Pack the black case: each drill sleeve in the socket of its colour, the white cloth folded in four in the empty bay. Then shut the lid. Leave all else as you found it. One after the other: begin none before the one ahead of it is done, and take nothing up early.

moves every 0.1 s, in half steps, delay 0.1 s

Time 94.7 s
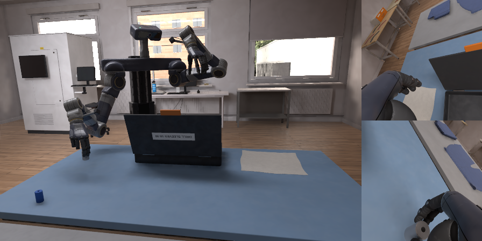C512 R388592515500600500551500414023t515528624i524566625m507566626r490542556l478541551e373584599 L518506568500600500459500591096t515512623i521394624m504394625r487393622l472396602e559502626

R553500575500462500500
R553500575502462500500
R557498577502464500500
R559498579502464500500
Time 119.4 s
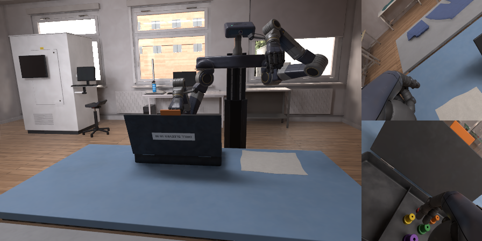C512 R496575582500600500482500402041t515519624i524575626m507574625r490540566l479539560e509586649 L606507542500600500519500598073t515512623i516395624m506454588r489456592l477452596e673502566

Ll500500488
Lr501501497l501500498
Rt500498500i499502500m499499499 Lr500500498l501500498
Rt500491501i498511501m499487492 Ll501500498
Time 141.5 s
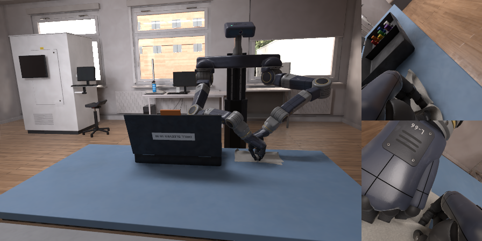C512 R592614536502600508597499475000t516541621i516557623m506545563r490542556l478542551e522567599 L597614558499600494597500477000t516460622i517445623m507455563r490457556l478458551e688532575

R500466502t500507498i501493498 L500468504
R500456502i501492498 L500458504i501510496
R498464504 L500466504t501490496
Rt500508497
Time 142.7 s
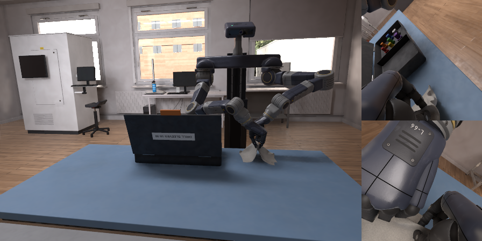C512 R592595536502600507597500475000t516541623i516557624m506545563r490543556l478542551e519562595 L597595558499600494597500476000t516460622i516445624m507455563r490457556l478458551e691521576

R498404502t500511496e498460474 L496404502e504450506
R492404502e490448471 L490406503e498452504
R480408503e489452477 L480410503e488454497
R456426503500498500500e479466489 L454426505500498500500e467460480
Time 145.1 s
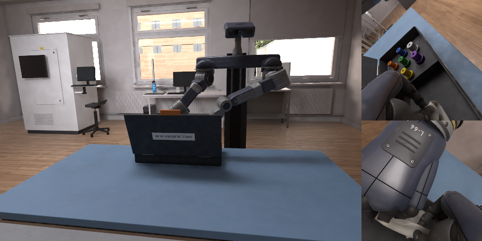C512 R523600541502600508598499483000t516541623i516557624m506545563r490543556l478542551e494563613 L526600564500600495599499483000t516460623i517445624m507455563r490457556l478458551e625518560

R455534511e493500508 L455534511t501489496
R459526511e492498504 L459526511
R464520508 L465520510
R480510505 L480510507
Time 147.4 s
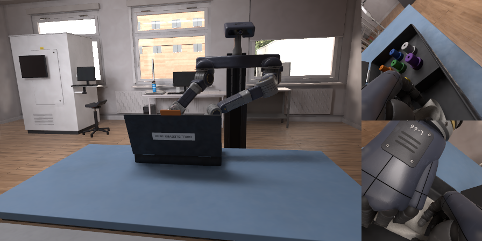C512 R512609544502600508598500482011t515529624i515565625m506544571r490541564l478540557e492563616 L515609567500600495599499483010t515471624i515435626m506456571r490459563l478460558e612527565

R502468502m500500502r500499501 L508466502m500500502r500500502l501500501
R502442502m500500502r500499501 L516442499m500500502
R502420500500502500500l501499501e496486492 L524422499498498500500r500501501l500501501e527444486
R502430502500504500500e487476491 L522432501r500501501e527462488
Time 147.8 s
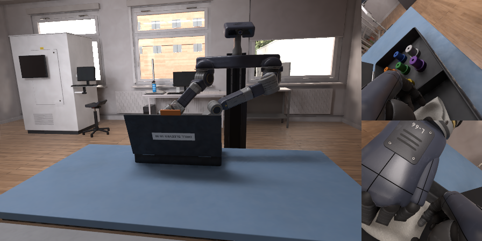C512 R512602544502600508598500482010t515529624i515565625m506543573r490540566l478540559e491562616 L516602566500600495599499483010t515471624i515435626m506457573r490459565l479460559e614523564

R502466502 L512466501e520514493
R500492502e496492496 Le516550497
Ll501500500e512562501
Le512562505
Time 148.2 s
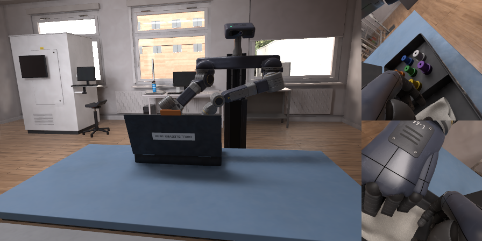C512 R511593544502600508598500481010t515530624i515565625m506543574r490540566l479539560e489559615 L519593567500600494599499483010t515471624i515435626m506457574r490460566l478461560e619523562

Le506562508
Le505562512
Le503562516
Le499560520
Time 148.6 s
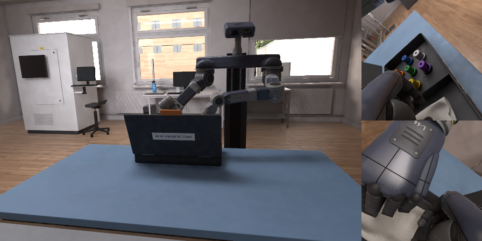C512 R511593544502600508598500481010t515530624i515565625m506543574r490540566l479539560e489559615 L519593566500600494599499484010t515471624i515435626m506457574r490460566l479461560e621536563

Rt500498500i500501500 Le495558522
R498478500498506500500t500494500i500506500 L522484503500498500500t500509500i500492500e513542513
R492446496498518500500 L550460501502494500500t500510500i500490500
R488432495498526500500 L576450497502490500500
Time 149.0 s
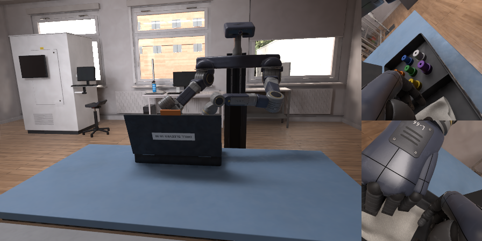C512 R511592543502600507598499479013t515528624i516566625m506543574r490540566l479539560e489559615 L520592566500600495599499484012t515472625i515434626m506457574r490460566l479461560e623547567

R486438495496532500500 L594458500502488500500
R482442493496536500500 L600464502502486500500e592504492
R482444493496536500500 L602466502502486500500e592502498
R482446493496536500500 L602466500502488500500e591502507
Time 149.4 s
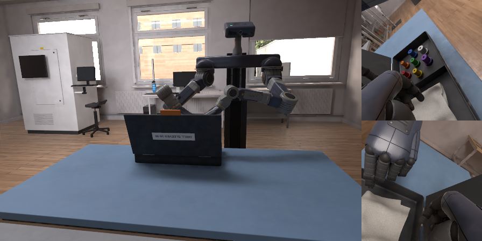C512 R507578542503600504590499457018t515524624i516570625m506543574r490540566l479539560e486557617 L539583566499600496600500493025t515481624i515425626m506457574r490460566l479461560e640549565

R482446493496536500500 L604466500504488498500e589502513
R482444493496536500500 L604466502504486498500e585502519
R482444493496536498500 L604466502504486500500e586502525
R482446493496536498500 L602466502504486500500e584502531
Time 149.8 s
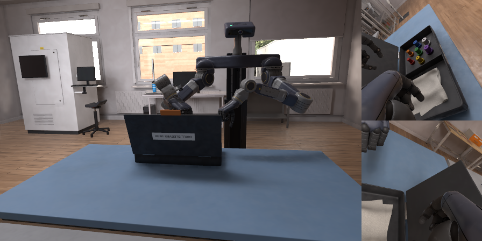C512 R503567540504600501575497434019t515524624i516570625m506543574r490540566l479539560e483555620 L561575565499600497600501504025t515481624i515425626m506457574r490460566l479461560e660550567

R482446495496536500500 L602466502504486498500e580498535
R482444493496534500500 L588470501504490498500e566496534
R482444493496534500500 L566478502502492498500e550498527
R480444493496536500500 L538488502e527498514
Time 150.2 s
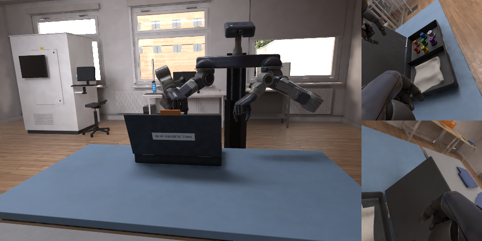C512 R498555538505600496555495417019t515524624i516570625m506543574r490540566l479539560e480551620 L582568565499600499599501514025t515481624i515425626m506457574r490460566l479461560e677550575

R480446493496536500500 L516494501e510496503
R481448491494534500500 L504498502502500500500
R481450491496534500500
R482456475496530500500
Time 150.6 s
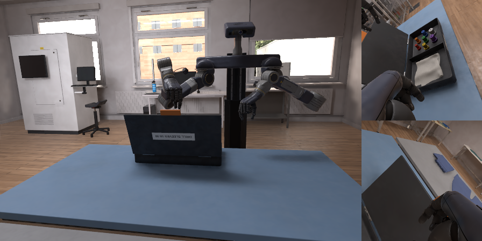C512 R494543535503600492531492405019t515524624i516570625m506543574r490540566l479539560e478546620 L587567565500600499599500516025t515481624i515425626m506457574r490460566l479461560e681550577

R481464451496524500500e500458470
R480480431498516500500
R483494419
R487500425
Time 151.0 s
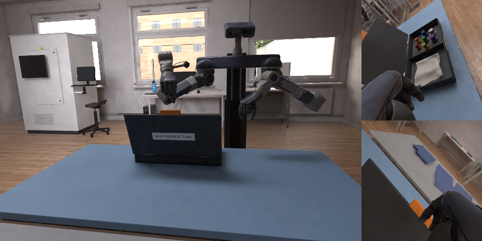C512 R489536525502599490512490401019t515524624i516570625m506543574r490540566l479539560e478538614 L587567565500600500599500516025t515481624i515425626m506457574r490460566l479461560e681550577

R490502440
R494500464
R499500488
hold
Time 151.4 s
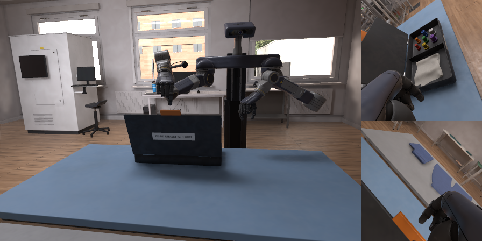C512 R486536512502600490512490401019t515524624i516570625m506543574r490540566l479539560e483532605 L587567564500600500599500516025t515481624i515425626m506457574r490460566l479461560e681550577

hold
hold
hold
hold
L502500500
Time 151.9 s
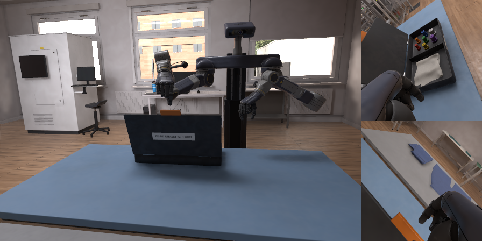C512 R486536511501599490512490401019t515524624i516570625m506543574r490540566l479539560e483532605 L587567565500600500599500516025t515481624i515425626m506457574r490460566l479461560e681550577

hold
hold
R500502502
R500520500
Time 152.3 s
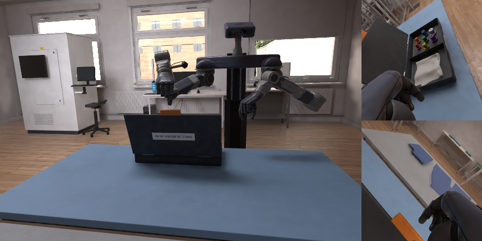C512 R486536512501599490512490401019t515524624i516570625m506543574r490540566l479539560e483532605 L587567564500600500599500516025t515481624i515425626m506457574r490460566l479461560e681550577

R498542498
R500550498
R500544504e501526510
R503520520498500500500e493522520
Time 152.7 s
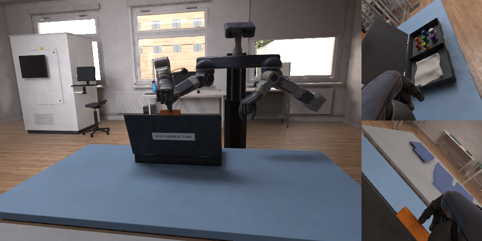C512 R486545511501599490512490401019t515524624i516570625m506543574r490540566l479539560e483537606 L587567564500600500599500516025t515481624i515425626m506457574r490460566l479461560e681550577

R508496538496500500500e488520527
R511484553492498498500
R512482565488496499500
R512484573486496497500i499499500 L502498502
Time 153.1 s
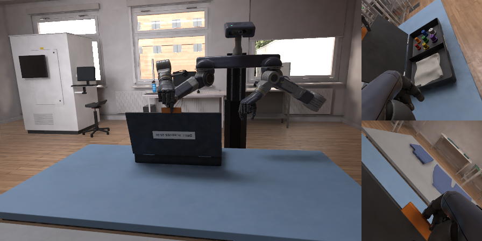C512 R487545519502599485513485402019t515524624i515571625m506543574r490540566l479539560e481543613 L587567564500600500599500516025t515481624i515425626m506457574r490460566l479461560e681550577

R513488579486496497500i499498500
R515494583486496497500
R517498587486496497500t500498500i500499500e504554566
R518506591486494497500i500501500e512558571
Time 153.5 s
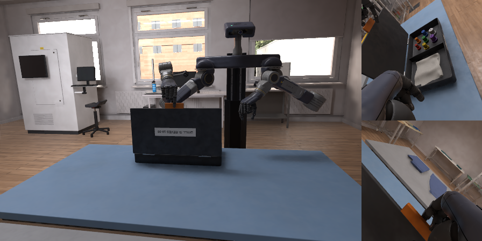C512 R490543536504596473515473405019t515524624i515570626m506543574r490540566l479539560e480554626 L587567564500600500599500516025t515481624i515425626m506457574r490460566l479461560e681550577

R520512593484494497500t500497500i500502500e526566573
R521522589486494497500i500502500e540570570
R521534585488494497500t500498500i500503500e554570567
R519546581490494497500
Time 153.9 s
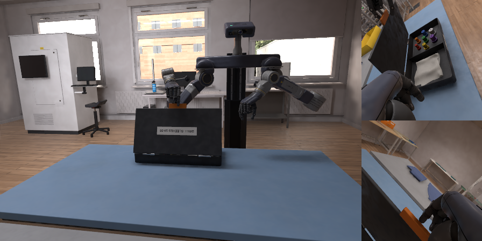C512 R495546555507592462518462409022t515521624i515572626m506543574r490540566l479539560e485569642 L587567564500600500599500516025t515481624i515425626m506457574r490460566l479461560e681550578

R519556579490492497500t500498500i500503500
R517566575490492497500
R516572569492494496500t500498500i500502500
R514576561492494496500t500498500
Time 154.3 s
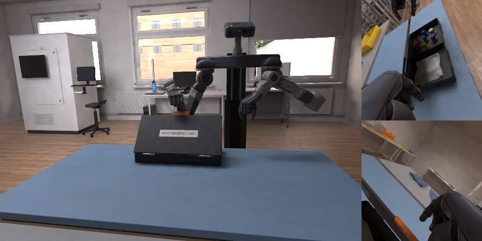C512 R499559571511588455521453414027t515517624i515576626m506543574r490540566l479539560e506585655 L587567564500600500599500516025t515481624i515425626m506457574r490460566l479461560e681550577

R511580555492494496500
R511584545492494496500
R508586538492494498500t500501500
R506584532492494498500
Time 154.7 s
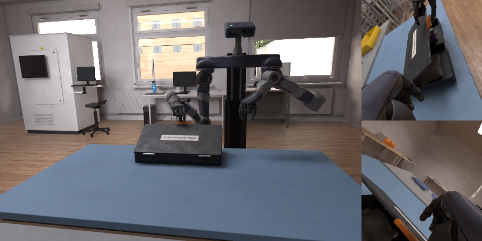C512 R501576582514584448523446419031t515515624i515577626m506543574r490540566l479539560e536593656 L587567564500600500599500516025t515481624i515425626m506457574r490460566l479461560e681550577

R504580526494494496500t500503500
R503570518496494498500
R503558510496496498500t500504500
R500548506496496498500e512498503
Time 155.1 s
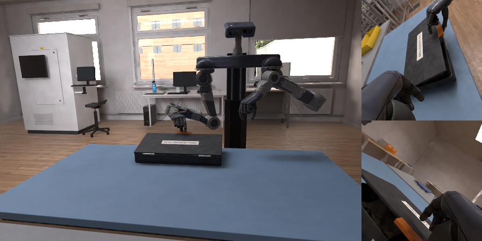C512 R502592586517581444524442422030t515515624i515577626m506543574r490540566l479539560e551592652 L587567564500600500599500516025t515481624i515425626m506457574r490460566l479461560e681550577

R500538504t500504500
R500526502498498500500
R500520502
R500514502t499504500
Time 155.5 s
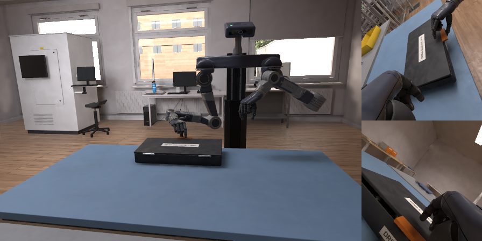C512 R502599587519580443525440424029t516516625i515577626m506543574r490540566l479539560e554591652 L587567564500600500599500516025t515481624i515425626m506457574r490460566l479461560e681550577

R500510502
R500506500498498500500
R500506500
R500508500
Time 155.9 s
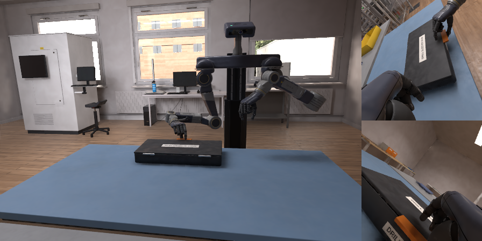C512 R502602587519579442526439425028t516517625i515577626m506543574r490540566l479539560e554591652 L587567564500600500599500516025t515481624i515425626m506457574r490460566l479461560e681550577

R500508500500500498500t498503499
R500508502t498502499
R500508502
Rt500499500
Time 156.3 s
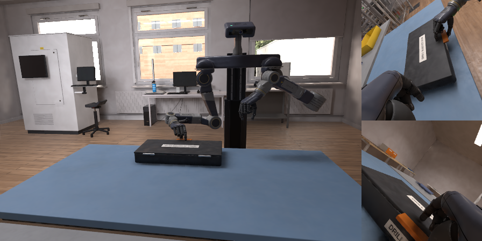C512 R502604587520579442525439425025t514520624i515577626m506543574r490540566l479539560e554591652 L587567564500600500599500516025t515481624i515425626m506457574r490460566l479461560e681550577

Rt501497501
hold
Rt501498500
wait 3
R498500502
hold
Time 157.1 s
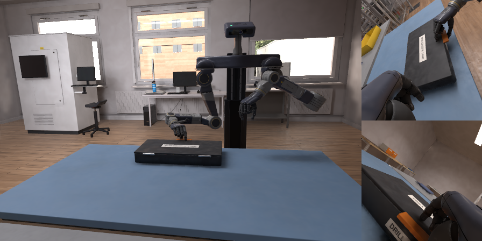C512 R502604587520579442525439425028t515517624i515577626m506543574r490540566l479539560e554591652 L587567564500600500599500516025t515481624i515425626m506457574r490460566l479461560e681550577

hold
Ri501499499
hold
R503498512
R506496530
R508488538
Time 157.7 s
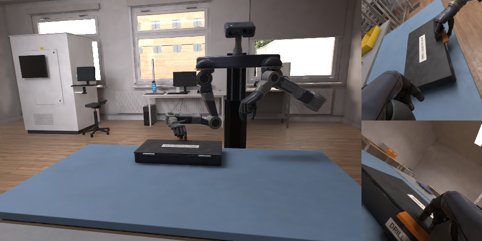C512 R502604588520579442525439425028t515517624i516576625m506543574r490540566l479539560e554591652 L587567564500600500599500516025t515481624i515425626m506457574r490460566l479461560e681550577

R508474534i499500501
R505456522
R500438508502500500500
R498428496506502502500
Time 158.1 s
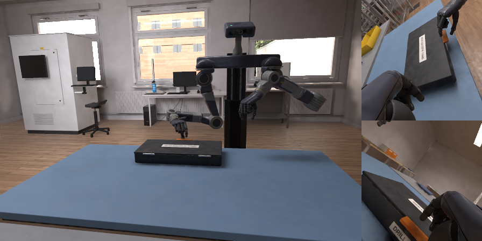C512 R504598594520579442525439425028t515517624i515576625m506543574r490540566l479539560e556591651 L587567564500600500599500516025t515481624i515425626m506457574r490460566l479461560e681550577

R499424486512506505500
R499424476520510507500
R498424470526512506500
R498434472526514506500
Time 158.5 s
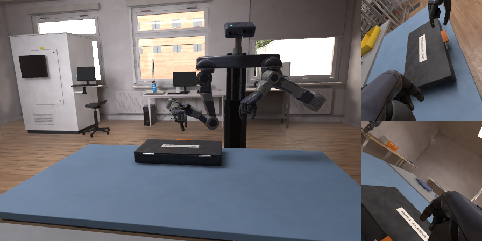C512 R503583591515585450524448418028t515517624i515576626m506543574r490540566l479539560e548592653 L587567564500600500599500516025t515481624i515425626m506457574r490460566l479461560e681550577

R499450478520512505500
R499468488510508503500
R500486496
hold
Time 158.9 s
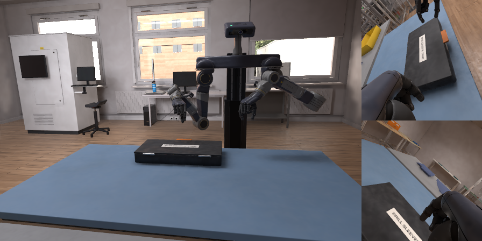C512 R502572587507593463518462409028t515517624i515576626m506543574r490540566l479539560e532592655 L587567564500600500599500516025t515481624i515425626m506457574r490460566l479461560e681550577

R500498502500500500500
hold
R500500502
hold
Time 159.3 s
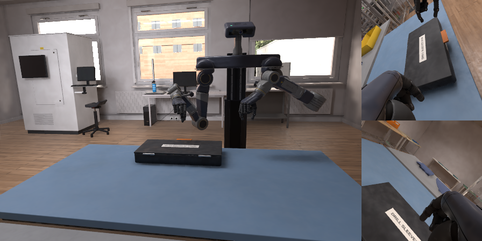C512 R502571587507593463518463409028t515517624i515576626m506543574r490540566l479539560e531592655 L587567564500600500599500516025t515481624i515425626m506457574r490460566l479461560e681550577

hold
hold
hold
hold
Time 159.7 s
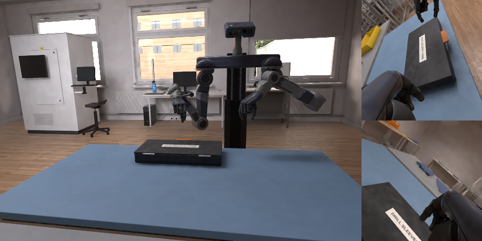C512 R502572587507593463518462409028t515517624i515576626m506543574r490540566l479539560e531592655 L587567564500600500599500516025t515481624i515425626m506457574r490460566l479461560e681550577

hold
hold
hold
hold
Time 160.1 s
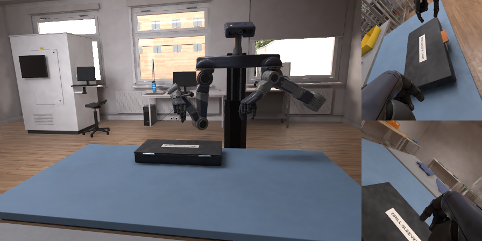C512 R502572587507593463518462409028t515517624i515576626m506543574r490540566l479539560e531592655 L587567564500600500599500516025t515481624i515425626m506457574r490460566l479461560e681550577

done
